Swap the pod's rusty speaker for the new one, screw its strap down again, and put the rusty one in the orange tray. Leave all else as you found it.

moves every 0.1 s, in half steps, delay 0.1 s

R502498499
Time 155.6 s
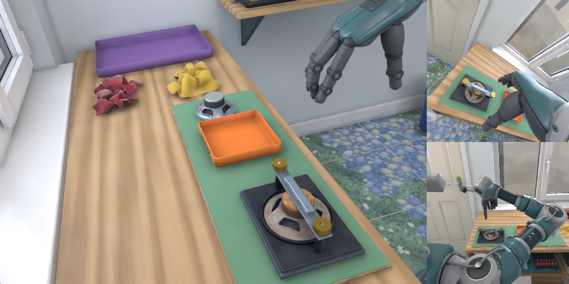C537 R549566368501600500401501484096t515488623i521606624m504606625r487607622l472604602e584546449

Rm500498500
Ri498500500m500481499r500489501l500498501
R504500498i496500500m500456485r500458494l502476507
Ri495500500m502444462r502436467l506446496
Rm502457456r503447447l507438468
Ri498500500m502481467r502475452l504460454
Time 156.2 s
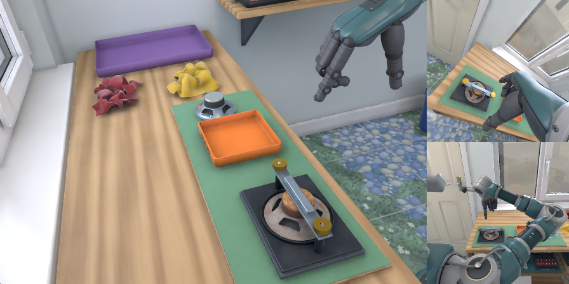C537 R549566368501600500401501484077t515488623i517605624m505554601r488552605l476565606e584546449

Rm501495486
Rm500498493l501500485
Ri499499500m500500495r500500498l501500494
R494510501500508500500t500506501i499494501l501500496
R481528507500522500500t500511501i500489501
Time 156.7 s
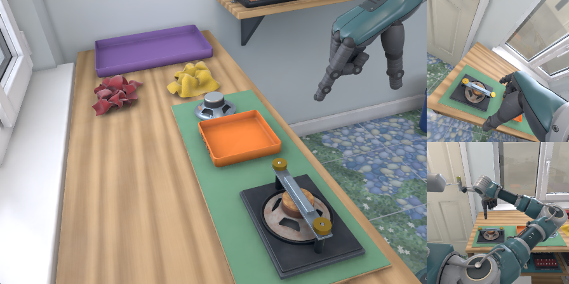C537 R549567368501600500401501485071t515488623i515604624m506543575r490540567l479539562e584546449

R470542512501532502500t500512501i500486501
R467546514501534502500t500513500i500487500
R467546514500536500500t500513500i500487500
R467546514500536500500t500513500i500488500
R465546514501536502500t500514500i500487500
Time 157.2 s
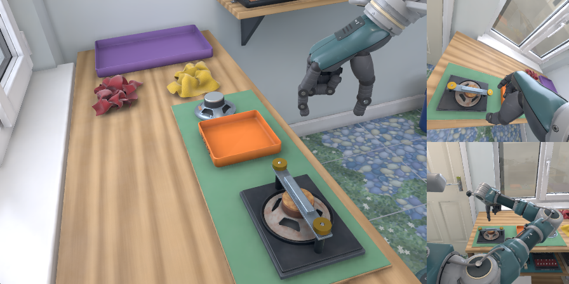C537 R540578372501600500401501514042t515507624i515584625m506544574r490540567l479539560e582550447

R467546514501534502500t500512500i500494500
R467546514500536500500i500495500
R467546514500536500500t500503499i500493499r500500499e492514484
R466546512501536502500t502522495i503473493m500500498r500500497l500501498
R467544514501534502500t500501500i500499500m500500501r500501500l501500500
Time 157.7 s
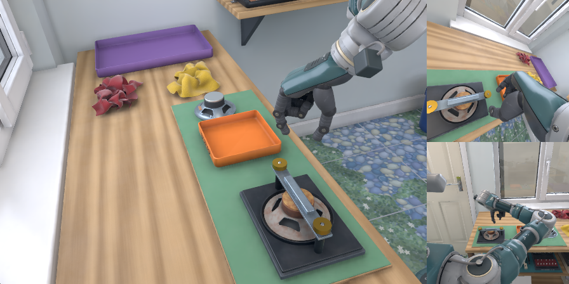C537 R530591376500600500411501545022t515521624i515572625m506544574r490540566l479539560e580555442

R470540512500532500500t501516497i502487497m500500499r500501499l500500499
R475536512500526500500t499490502i498514503m500500501r500500501l500500501
R486522507501518502500
R496508502m500500501
hold
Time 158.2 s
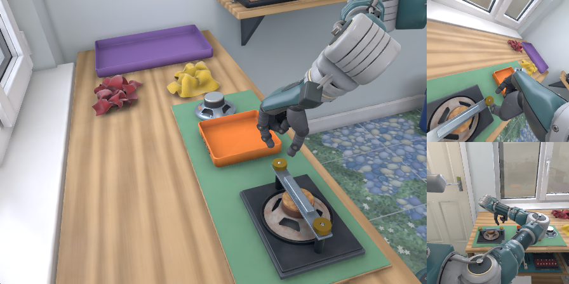C537 R524599379500600500424500565018t515524624i515570625m506544574r490540566l478539559e578560437

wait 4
R503498496
hold
hold
R502500499
R505516502
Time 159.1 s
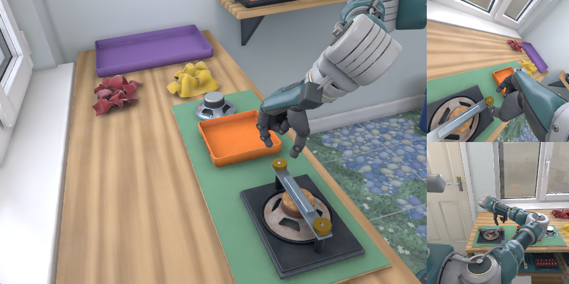C537 R524599379500600500424500565022t515521624i515572625m506544574r490540566l478539559e578560437

R506532504
R506538504
R503536501
R502528499
R502520499
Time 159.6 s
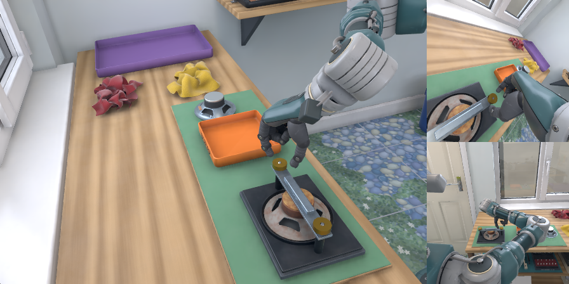C537 R524607380500600500424500565022t515521624i515572625m506544574r490540566l478539559e579563438

R504510498
hold
hold
Rt500503500i500498500
Rt500505500i500496500
hold
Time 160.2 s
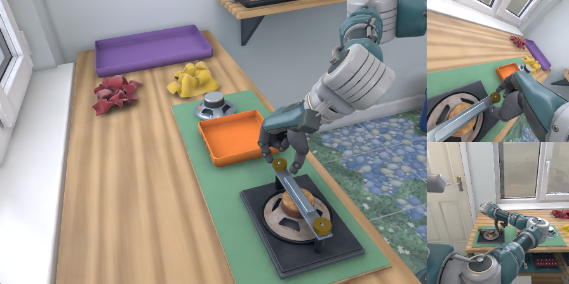C537 R524610380500600500424500565020t515523624i515572625m506544574r490540566l478539559e579565438

Rt500504500i500496500
Rt500503500i500496500
Rt500503500i500501500
Rt500503500
Rt500503500
Rt500503500
Rt500503500
Rt500504499i500494499
Rt501515495i502484496m500500497r500501498l501500498
R502500499500498500500t501516494i502483495r500500497
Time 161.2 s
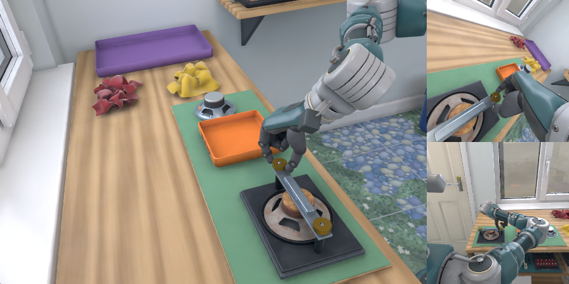C537 R524609380500600500424500565011t515531624i515569625m506544574r490540566l478539559e579565438

R502500499500484500500t501515495m500500497l501500497
R502498499500470500500t501518494i502482495m500500497r500500497e509492524
R502498499500464500500t501521493i503480494m500500497r500500497l501500498
R502498499500462500500t500524491i504477492m500500497l500500498
R502498499500460500500t500526490i505474491m500500497r500500497l500500498
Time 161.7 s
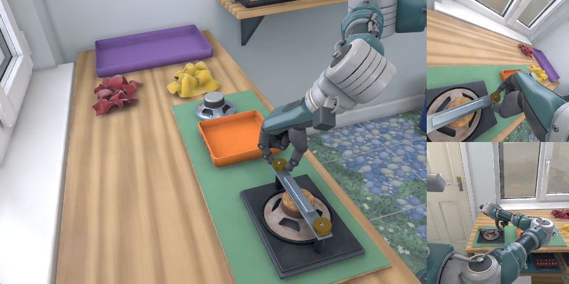C537 R525610380500600500412500548009t517532624i515568625m506544569r490540561l479540556e581564442

R500498500501460502500t500528488i505472489m500500497l500500498
R499498498501462502500m500500497r500501497l500501498
R501498497500462500500m500500497l500501498e516494530
R500498500500462500500
R500498500498462501500m500501498r500501498l500501498
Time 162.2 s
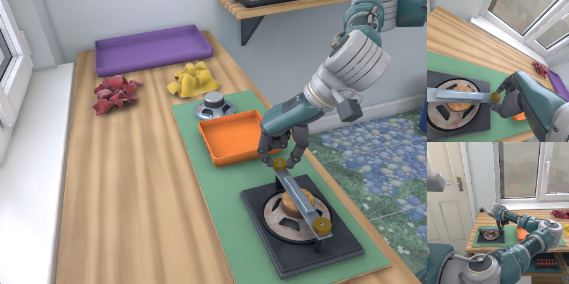C537 R524610380500600501401500514009t516532624i515567625m506544564r490541558l478541553e585563450

R500498500498462501500
R500498500500462500500
R499498498500462500500r499502499
R499498498500462500500
R500498500500462500500
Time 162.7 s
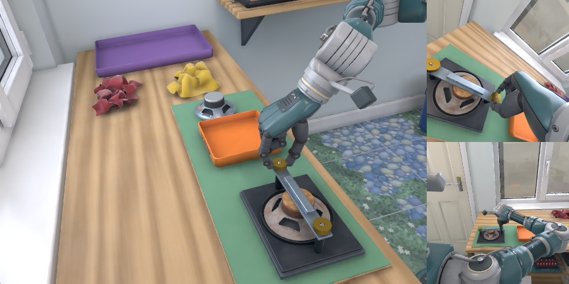C537 R524610380500600500402500479009t516532624i515567624m506545563r490542556l478541551e589563457

R499498498500462500500e509492515
R499498498498462501500
R499498498498464501500
R501498497500478500500
R501498497500492500500
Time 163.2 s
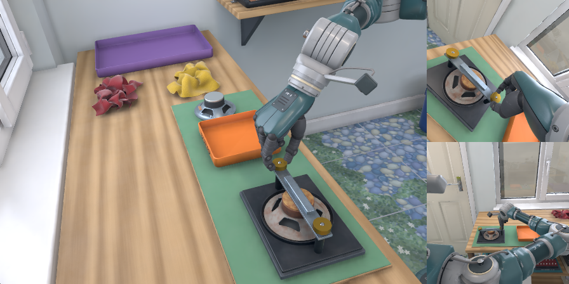C537 R524610380500600500414500449009t516531624i515566624m506545563r490543556l478541551e592562461

hold
hold
Rt501523491i504480493
Rt500508498i501493499
Rt500499500i500501500
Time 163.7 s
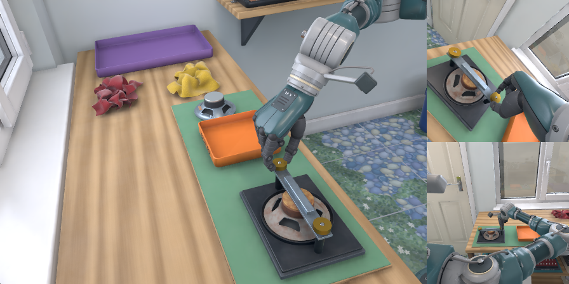C537 R524610380500600500415500447010t515531624i516567625m506545563r490543556l478541551e592562461

Rt500499500i499501500
Rt501499500i500502500
Rt501499500i500502500
Rt501495500i500505500m500500502r500499501l500499501
Rt500492499m500499506r500499502l501498503
Rt500493500i500502501m500498507r500498506l501498505
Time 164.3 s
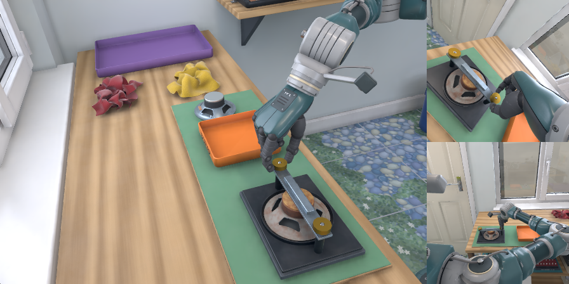C537 R524609380500600500415500448016t516527624i515570625m506545563r490543556l478541551e592562461

Rt499497500m500499507r500499504
R503500501500502500500i500499500m500500506
R503500505500516500500r500498503l500500502
R498500510500530500500r500498503
R492498515500536500500r500499503
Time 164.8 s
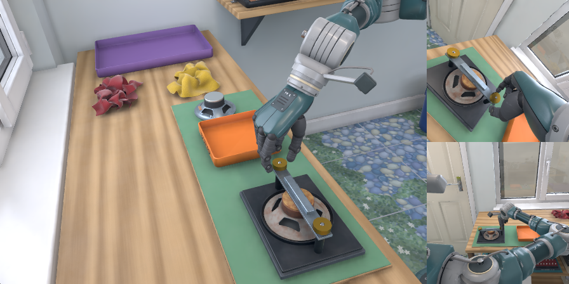C537 R524610381500600500413500451022t515521624i515572625m506543573r490541561l478539556e592562461

R491498519500534500500r500500502l501500502
R515498522503522501500
R536500516503510501500r500501502
R530498488l500500501
R512498459e484498479
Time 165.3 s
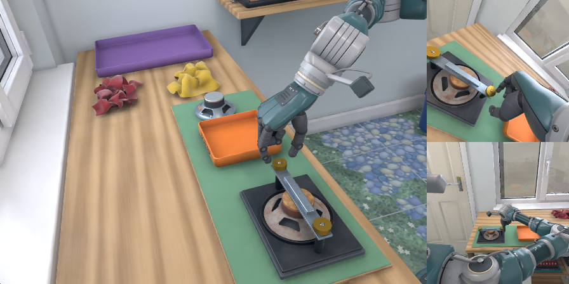C537 R526610386500600500404500473022t515521624i515572625m506544574r490539565l479539559e594562463

R514498445e478498473
R521498441e477498471
R489500452i502492500
R444498471500498500500
R452500507i500499500
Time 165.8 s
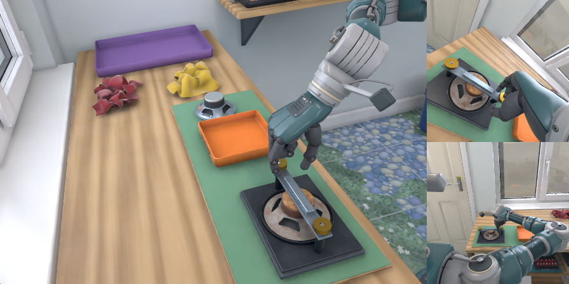C537 R527609375500600501404500473022t515521624i515573625m506544574r490540566l478539559e588562456

R485500538
R491498551
R482498551
R518500542t494504499
R564500527t496506499e539496550
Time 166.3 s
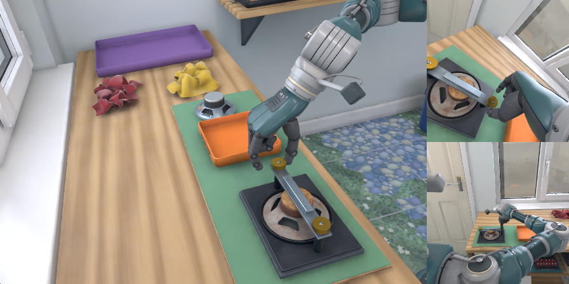C537 R519609382500600500404500473027t517516625i515572625m506544574r490540566l478539559e590562457

R558498492t499502500e517496523
R522496461t501500500e485498483
R515498442
R527498439
R490500450i503489499
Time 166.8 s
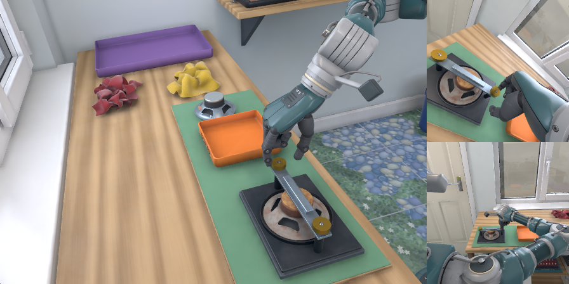C537 R527609381499600500403500474026t515521624i513581626m506544574r490540566l478539559e591562460

R440500471i502491499
R446500503i500498500
R484500536i499501500
R491498551
R483498548t496500500e516492524
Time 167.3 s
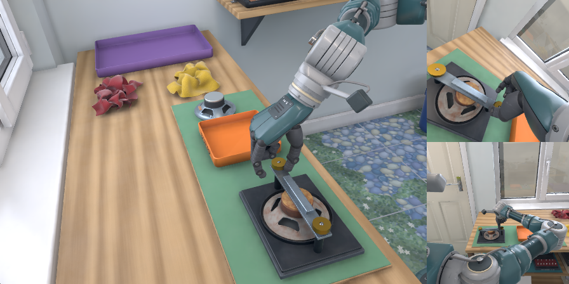C537 R521610377500600500404500473021t518521624i515571625m506544574r490540566l478539559e588562455

R517498541
R564498527t496506500
R558498492t499502500
R522498461t501500500
R513500443
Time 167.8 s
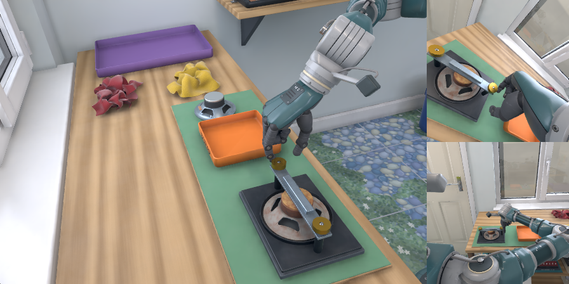C537 R528609386499600500404500473022t514522624i514573625m506544574r490540566l478539559e594562463

R524498438i502495500
R490498450i503489500
R442498470i502491500e471498458
R446500503i500498500e487494482
R481500535i499501500
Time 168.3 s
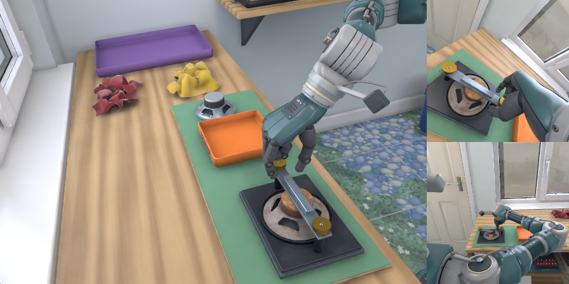C537 R524609374500600501404500473022t515521624i516571625m506544574r490540566l478539559e587562453

R489498552
R483496548t496501500
R520498542t494504500
R564500527t496506499
R557498493t500502500
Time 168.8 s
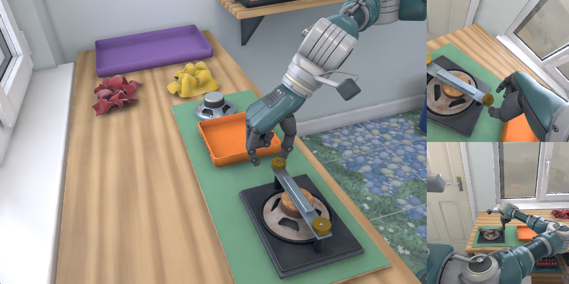C537 R521609385500600500404500473023t515520625i515572625m506544574r490540566l478539559e591562460

R521498459t501500500
R515500442e474496468
R527498439i502496500
R490498450i503489499
R440500471i502491499
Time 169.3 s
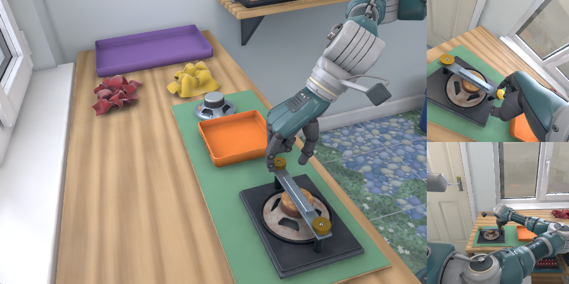C537 R529609377500600500404500473025t515522624i514578626m506544574r490540566l478539559e590562458

R445500506i500498500
R482500537i499501500
R491498551
R483498548
R517498541t495504499
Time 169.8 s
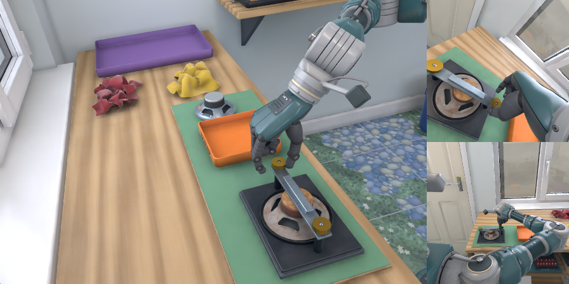C537 R521609380500600500404500473025t519518625i515572625m506544574r490540566l478539559e589562456

R564498527t496506499e538496548
R558498492t499502500e517496523
R521498459t501500500e485500483
R508500441e474504468
R524500438i502496500e477502471
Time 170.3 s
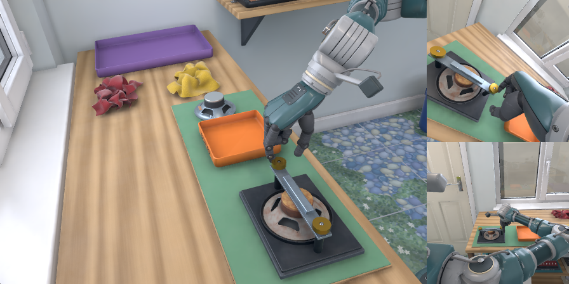C537 R527609384499600501403499474023t514522624i514576625m506544574r490540566l478539559e593562462

R526498461i502491500
Ri501493500
Ri500498500
Ri500501500
Ri500501500
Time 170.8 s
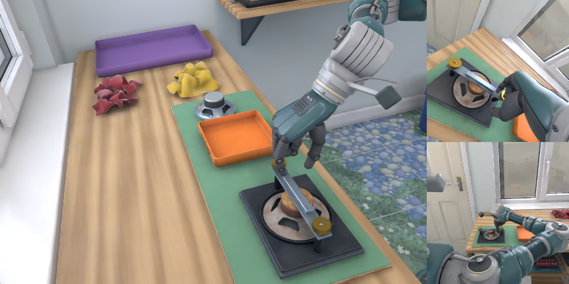C537 R530609376500600500404500473021t515522624i515571625m506544574r490540566l478539559e590562458

R503500496
R503500496
R503502496
hold
hold
hold
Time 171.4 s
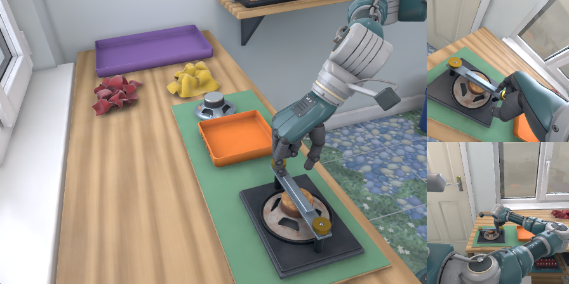C537 R530610376500600500404500473021t515521624i515572625m506544574r490540566l478539559e589562457

R461498487
R430498482
R447500505
R487498537
R492496553
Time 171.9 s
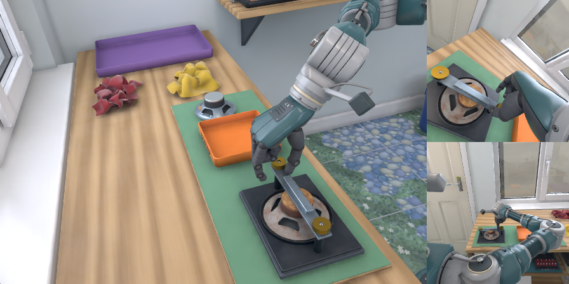C537 R520610374500600501404501473022t515521624i515572625m506544574r490540566l478539559e586562453

R484498550t495500500
R518500542t493504500
R562498528t494507499e539494550
R557496493t499503500e517496523
R522498461t501501500e485498483
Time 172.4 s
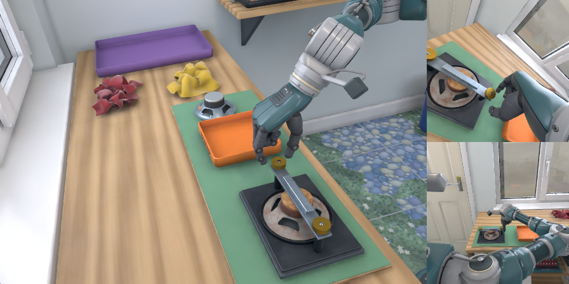C537 R525610386500600500404500473022t514521624i515572625m506544574r490540566l478539559e593562462

R516502444t502500500
R525500440
R489500452i502490499
R440498471
R447500505i500499500
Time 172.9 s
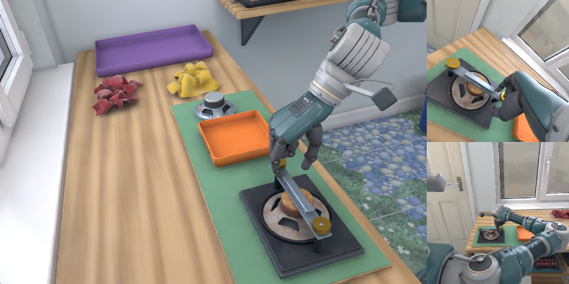C537 R527609375500600500404500473022t515522624i515573625m506544574r490540566l478539559e588562456

R484500536
R491496551
R481496549
R516498543t493504500e526492536
R562500528t495507499e536490547
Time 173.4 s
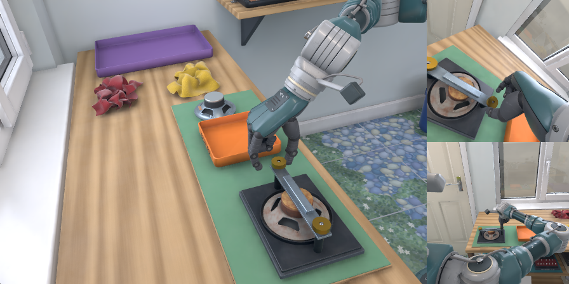C537 R519609382500600500404500473027t518516625i515572625m506544574r490540566l478539559e589563457

R558498492t499502500
R522498458
R516500444t501499500i500499500
R525500440
R489500452i503490499
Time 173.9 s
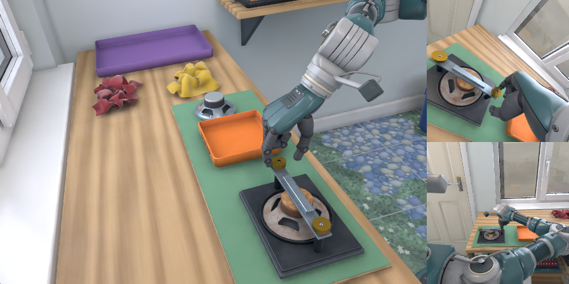C537 R527609381499600500403500474025t514522624i513580626m506544574r490540566l478539559e591562460

R440498471i501493499
R447500505i500499500
R482500537
R491498551
R483498548e516492524
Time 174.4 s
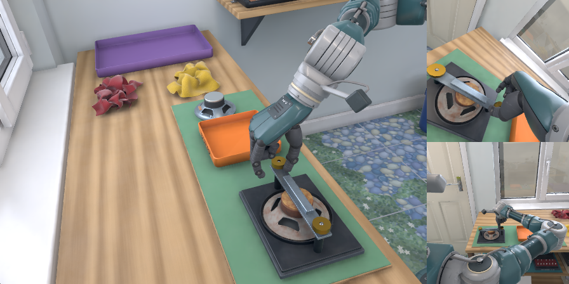C537 R521610377500600500404500473022t519521624i515572625m506544574r490540566l478539559e587563455

R517498541t494505500
R562498528t496507499
R559498494t499502500
R522498461t501500500
R515498442
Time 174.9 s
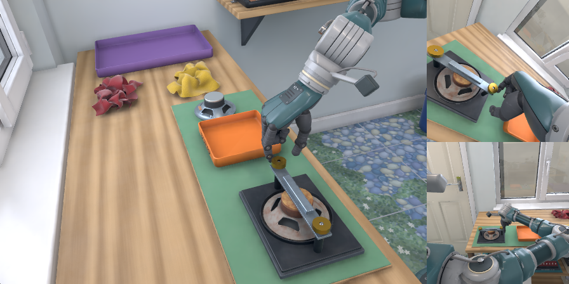C537 R527609386499600500404500473022t514522624i515573626m506544574r490540566l478539559e594562463

R525498440
R488498450i502490499
R440498471i501493499e471500456
R446500503i500498500e487492482
R482500537i500501500
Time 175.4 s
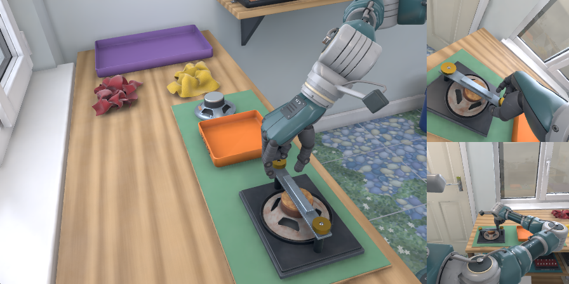C537 R523609374500600501404500473021t515521625i515572625m506544574r490540566l478539559e587563453

R489498552
R484498550
R518498538t497506499
R565500525
R558498492t500501500
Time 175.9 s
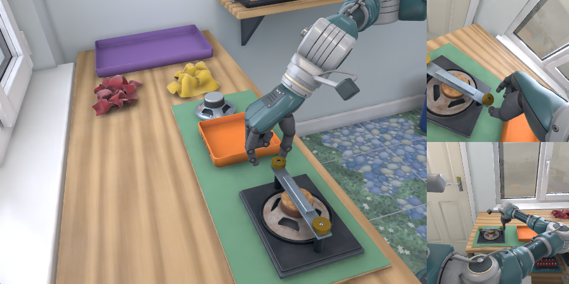C537 R520609384500600500404500473023t515520625i515572625m506544574r490540566l478539559e591562459

R522498461
R513498443
R524498442i502493500
R488498455i502490500e475498465
R438498472e471498458
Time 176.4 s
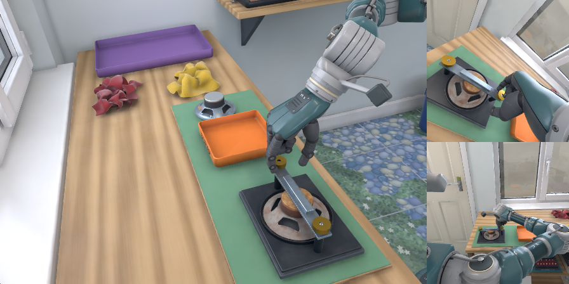C537 R529609377500600500404500473023t515521625i515575625m506544574r490540566l478539559e590563458

R446500503i500499500e487494482
R484500536i499501500
R491496551
R480498547
R508500532t498506499
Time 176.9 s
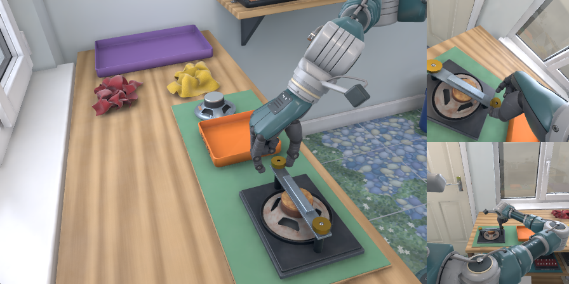C537 R520609380500600500404500473026t517517625i515572626m506544574r490540566l478539559e589562456

R552500511
R561496474t500501500
R536496445
R502500462
R480500500i501493499
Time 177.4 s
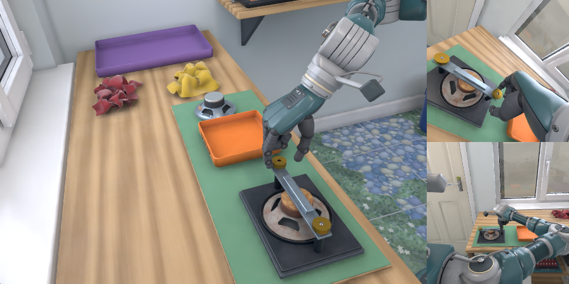C537 R527609379499600500404500473024t515522624i514578626m506544574r490540566l478539559e590562459

R480498518i500498500
hold
hold
hold
Rt500503500i500496500
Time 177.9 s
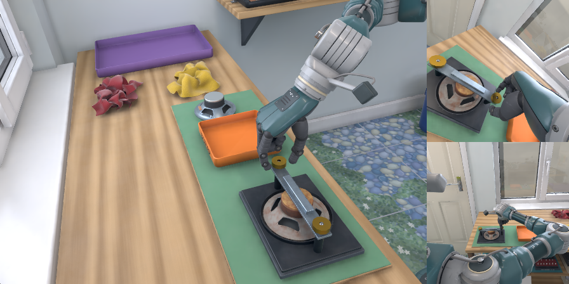C537 R524609380500600500404500473022t515521625i515572626m506544574r490540566l478539559e590563458

Rt500506500i500493500
hold
Rt500505500i500493500
Rt500505500i500498499
Rt500505500i500499499
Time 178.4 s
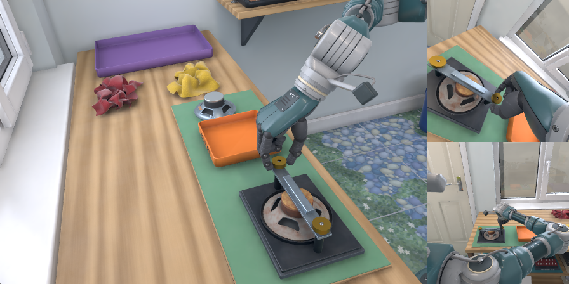C537 R524609380500600500404500473014t515527625i515568626m506544574r490540566l478539559e590563458

Rt500504499i501492498
Rt501509497i502484497m500500498r500500498l501500498
Rt501515495i503478494m500500497r500500497
Rt501516495m500500497l501500497
R503496501t501517495i503479493m500500497r500500497
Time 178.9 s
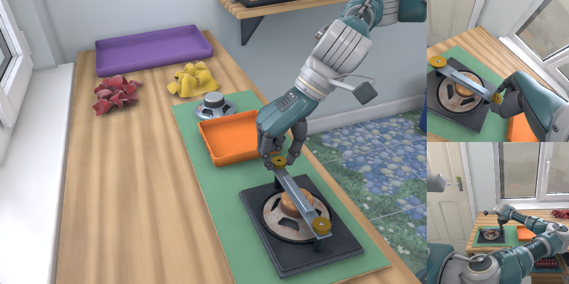C537 R524609380500600500404500473011t515529624i515566626m506544572r490540564l479539558e590563458

R503482501m500500497r500500497l501500497
R503466501m500500497e498480501
R501460506m500500497r500500497l500500498
R500466513i503481494m500500497l500500498
R494488525
